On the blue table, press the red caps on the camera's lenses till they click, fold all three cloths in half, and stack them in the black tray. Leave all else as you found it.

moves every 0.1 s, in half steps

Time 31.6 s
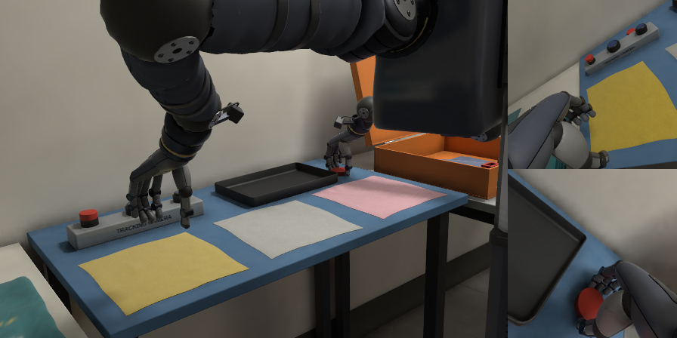C516 R561610624499600501441499581049t515513625i521577626m504578625r488580622l473581609e638566554 L464578452500600500578500438058t515490624i521417626m504417625r487417622l472415609e485498362

Rt500508499i500497500m500501500r500493500l500494500
Rt502527495i500488498m500496499l500497500
Rt504543486i499479495m500491497
Rt505545484i499475493m500487496
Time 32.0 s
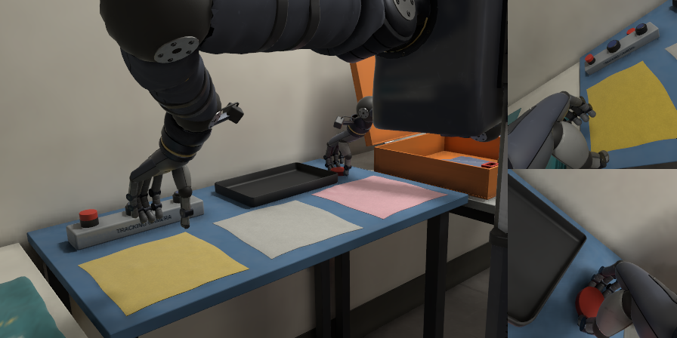C516 R561610625499600501441498581046t515518624i521578626m503580625r488575622l473576609e638566554 L464578452500600500578500438058t515490624i521417626m504417625r487417622l472415609e485498362

Rt505545483i499471492m501483496r500498500l500498500
Rt504544483i499469491m501481495r500493499l500496500
Rt504543483i498470491m501482495
Rt503540486i498472493m501483496
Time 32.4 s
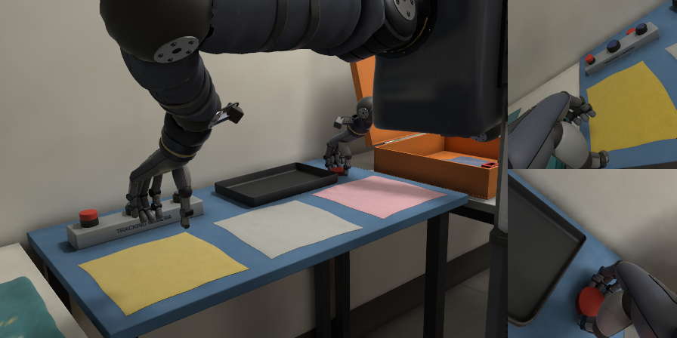C516 R561610625499600501441498581045t516518624i521577625m503580625r487572622l472573609e638566554 L464578452500600500578500438058t515490624i521417626m504417625r487417622l472415609e485498362

Rt503536488i498476494m501485496
R500498500t502531491i499479496m501487497r501496499
R500484500t501528492i499481496m501488497r501497499
R500464500t500527493m501489498r501498500
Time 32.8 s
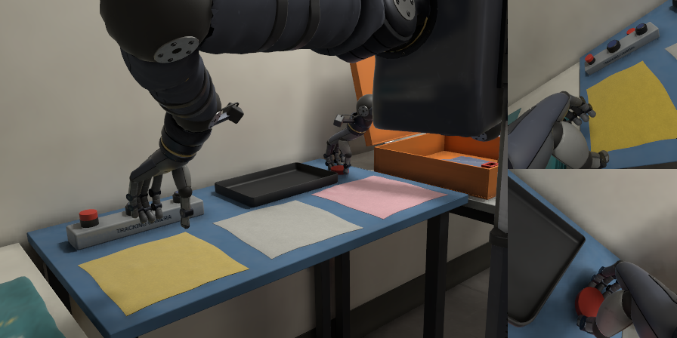C516 R561608625499600501441499581046t516516624i521577626m503579625r487572621l472572609e638565555 L464578452500600500578500438058t515490624i521417626m504417625r487417622l472415609e485498362

R500442500t500526494i499483497m501490498
R500426500t500527494i499482497
R502414499t500529493i499481496m501489498
R502410499t501531492r500497499
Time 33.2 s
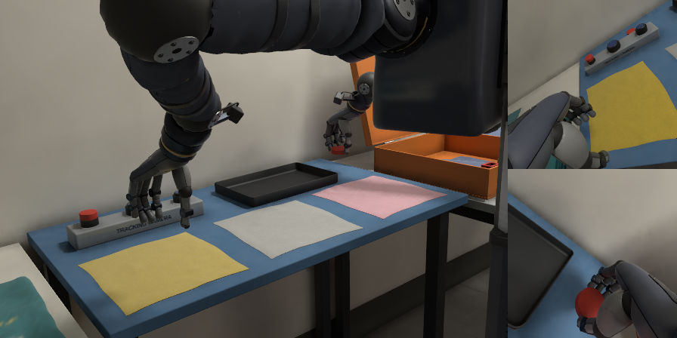C516 R561591624499600501441498581046t515516624i521576626m504579625r488572622l472572609e640561559 L464578452500600500578500438058t515490624i521417626m504417625r487417622l472415609e485498362

R501418494t501532492
R501430489t502533491i499481495m501489497
R501450489
R501468492
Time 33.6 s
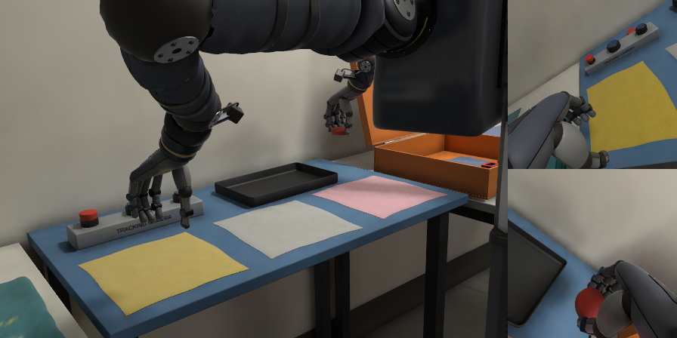C516 R561578622499600501441498581046t515516624i522576625m504578625r487571621l472572609e641557563 L464578452500600500578500438058t515490624i521417626m504417625r487417622l472415609e485498362

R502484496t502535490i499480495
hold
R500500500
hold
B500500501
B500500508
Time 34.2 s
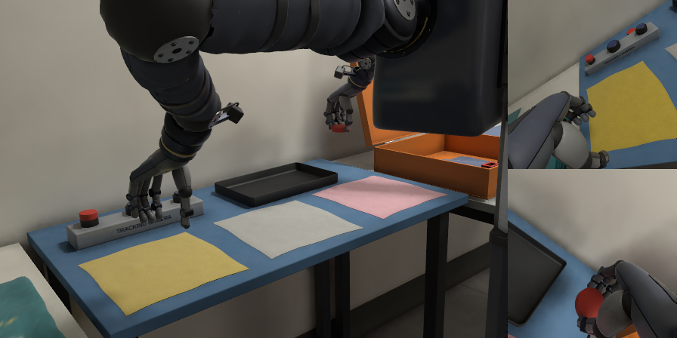C516 R561576622499600501441498581046t515516624i522575625m504578625r487571621l472572609e641557564 L464578452500600500578500438058t515490624i521417626m504417625r487417622l472415609e485498362

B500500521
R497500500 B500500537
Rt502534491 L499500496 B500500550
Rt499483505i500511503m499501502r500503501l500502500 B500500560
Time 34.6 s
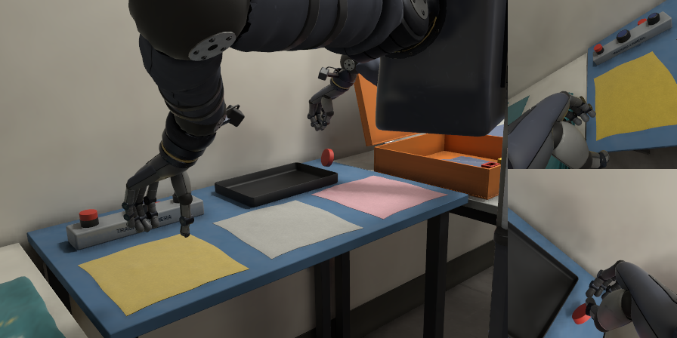C516 R544576618498600501433498574001t516547616i521557621m505568623r488569621l472572609e629557568 L465578439500600500584500446058t515490624i521417626m504417625r487417622l472415609e494497352

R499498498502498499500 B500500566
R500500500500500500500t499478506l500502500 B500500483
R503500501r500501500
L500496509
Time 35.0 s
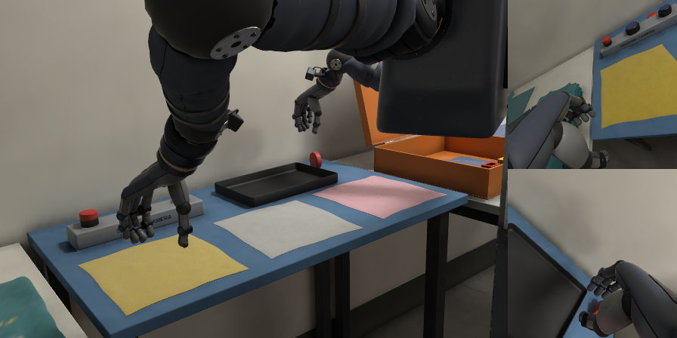C516 R541575617499600502432498573035t515522624i521572625m504572625r487573622l472574609e628557569 L464579436500600501585501447057t515490624i521417626m504417625r487417622l472415609e496496351

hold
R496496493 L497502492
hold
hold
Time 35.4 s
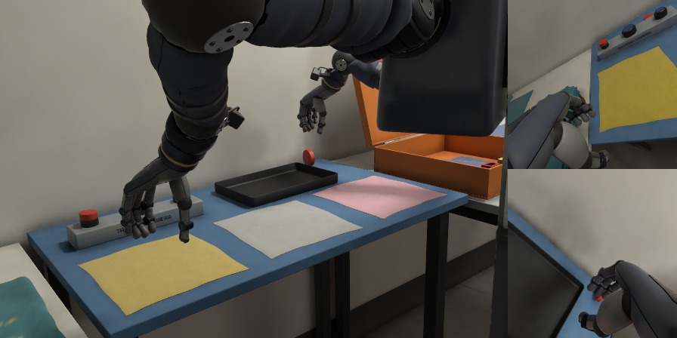C516 R541576617499600501431498573035t515522624i521572625m504572625r487573622l472575609e627557569 L464579436500600501585500447057t515490624i521417626m504417625r487417622l472415609e496496351

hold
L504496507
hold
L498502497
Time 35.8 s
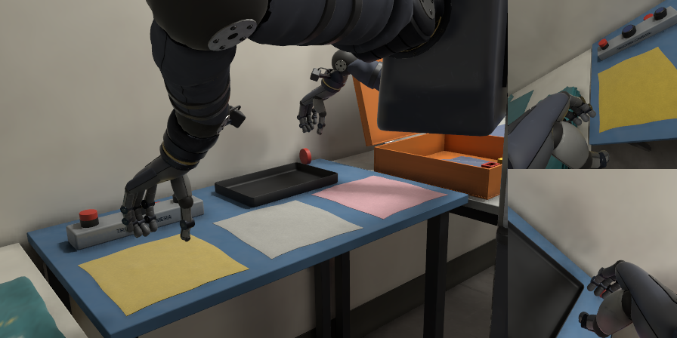C516 R541577618498600501431499573035t515522624i521572625m504572625r487573622l472575609e627557569 L465578437500600500585500447057t515490624i521417626m504417625r487417622l472415609e496496351

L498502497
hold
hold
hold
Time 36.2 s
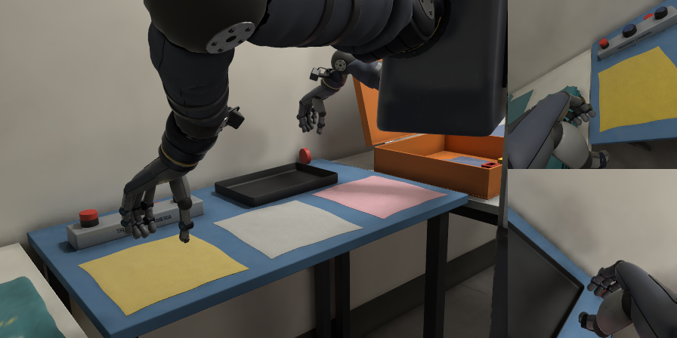C516 R541576617499600501431498573035t515522624i521572625m504572625r487573622l472575609e627557569 L465578437500600500585500447057t515490624i521417626m504417625r487417622l472415609e496496351

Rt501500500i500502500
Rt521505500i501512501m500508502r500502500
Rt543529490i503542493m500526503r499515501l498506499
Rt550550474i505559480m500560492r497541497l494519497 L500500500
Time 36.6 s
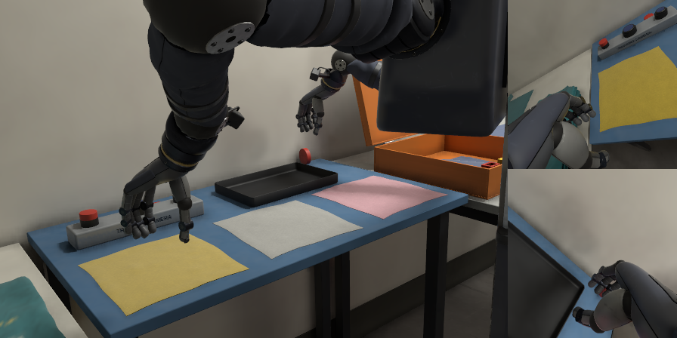C516 R541576617499600501431498573041t537528624i522588626m504582628r487577622l472576609e627557569 L465578437500600500585500447057t515490624i521417626m504417625r487417622l472415609e496496351

Rt530563459i504549478m501563482r496557485l491533488
Rt496559458i503527482m501545480r497548481l490538479
Rt489535473m501524482r498531480l494527481
Rt490515487i500505495m500506495r499509493l498509494
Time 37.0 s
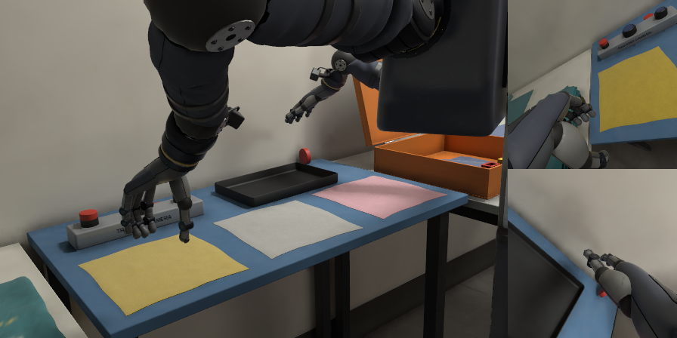C516 R541576617499600501431498573028t562600577i526638603m504647609r483638605l461617591e627557569 L465578437500600500585500447057t515490624i521417626m504417625r487417622l472415609e496496351

Rt497498502i495489510m500488508r500498501l500501499
Rt496484511i491457525m499445520r501469516l501488509
Rt487469514i492424525m500407495r504422507l507452513
Rt476459507i496425511m502415461r507408469l514426489
